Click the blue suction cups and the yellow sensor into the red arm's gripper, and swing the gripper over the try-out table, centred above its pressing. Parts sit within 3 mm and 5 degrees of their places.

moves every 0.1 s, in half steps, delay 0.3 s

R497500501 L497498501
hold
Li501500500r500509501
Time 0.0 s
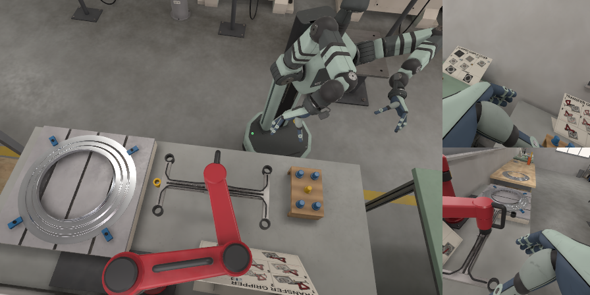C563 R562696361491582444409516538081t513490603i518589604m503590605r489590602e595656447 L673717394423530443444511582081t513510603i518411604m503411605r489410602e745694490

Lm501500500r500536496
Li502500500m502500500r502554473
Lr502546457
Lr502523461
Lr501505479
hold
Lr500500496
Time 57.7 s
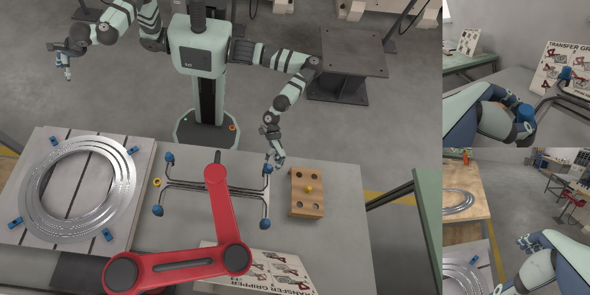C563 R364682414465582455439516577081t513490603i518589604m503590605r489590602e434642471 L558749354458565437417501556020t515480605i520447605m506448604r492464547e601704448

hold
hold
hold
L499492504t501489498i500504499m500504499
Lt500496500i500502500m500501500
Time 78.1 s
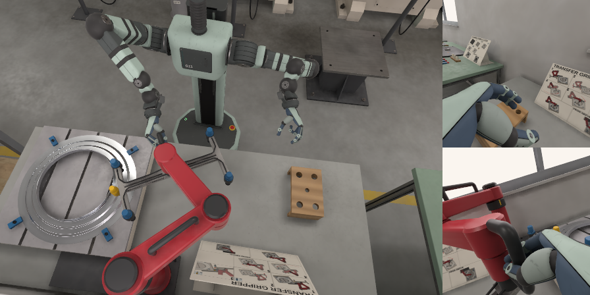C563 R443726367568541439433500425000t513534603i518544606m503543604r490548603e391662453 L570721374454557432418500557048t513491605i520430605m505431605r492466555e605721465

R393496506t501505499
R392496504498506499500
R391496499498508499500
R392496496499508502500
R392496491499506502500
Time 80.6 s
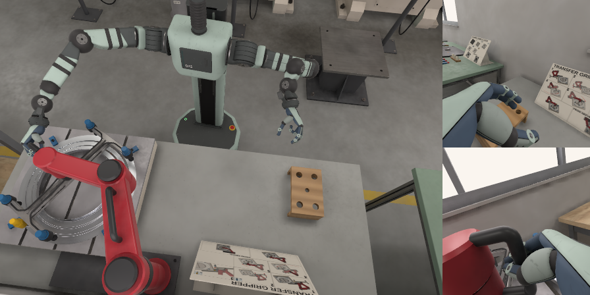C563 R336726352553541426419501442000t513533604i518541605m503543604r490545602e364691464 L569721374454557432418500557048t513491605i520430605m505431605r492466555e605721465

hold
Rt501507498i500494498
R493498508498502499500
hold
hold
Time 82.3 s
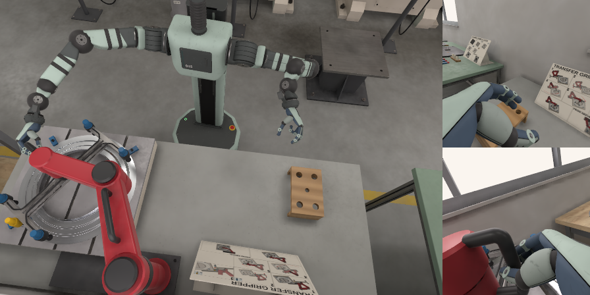C563 R332726356553540425418500442017t514522604i518551605m503552605r490553602e362692467 L570721374454557432418500557048t513491605i520430605m505431605r492466555e605721465

R461490557t500494501
R460488561t500499501m500503501
R463486558
R468486549t500502500
R477488535
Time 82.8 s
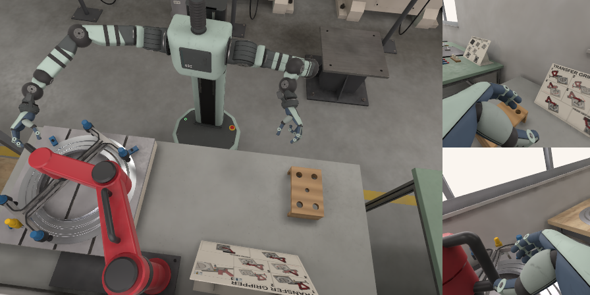C563 R322725369553540425418501442050t512507604i518569605m503569605r489569602e358693477 L569721374454557432418500557048t513491605i520430605m505431605r492466555e605721465

R487492521
R496496511
R501496504
hold
hold
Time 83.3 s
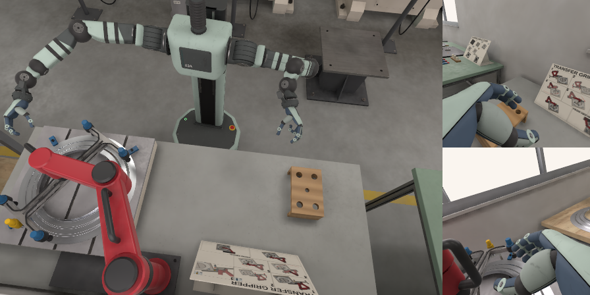C563 R315722378553540425418501442048t512509604i518569605m503570605r489570602e357693482 L569721374454557432418500557048t513491605i520430605m505431605r492466555e605721465

hold
hold
R503498503
R505498504
hold
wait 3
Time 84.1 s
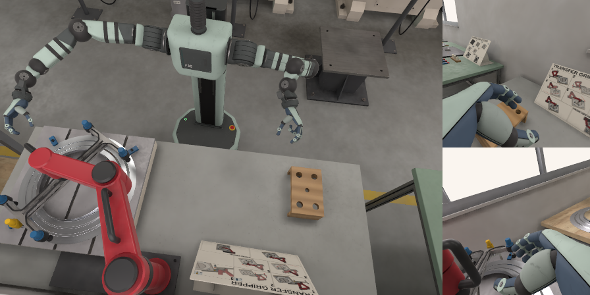C563 R315722379553540425418501442048t512509604i518569605m503570605r489570602e357693482 L569721374454557432418501557048t513491605i520430605m505431605r492466555e605721465

hold
hold
hold
hold
hold
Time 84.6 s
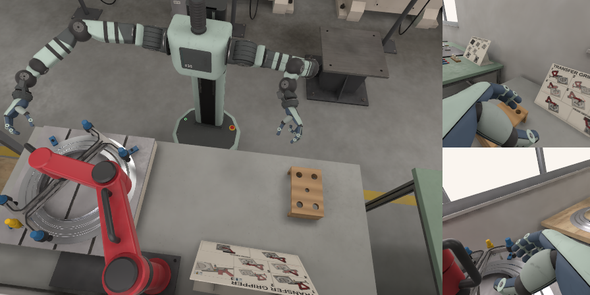C563 R315722379553540425418501442048t512509604i518569605m503570605r489570602e357693482 L569721374454557432418500557048t513491605i520430605m505431605r492466555e605721465

hold
hold
hold
hold
hold
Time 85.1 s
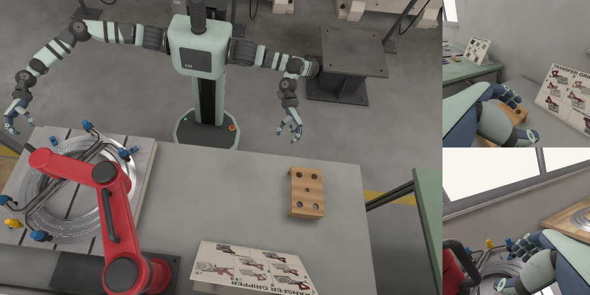C563 R315722379553540425418501442048t512509604i518569605m503570605r489570602e357693482 L569721374454557432418500557048t513491605i520430605m505431605r492466555e605721465

done
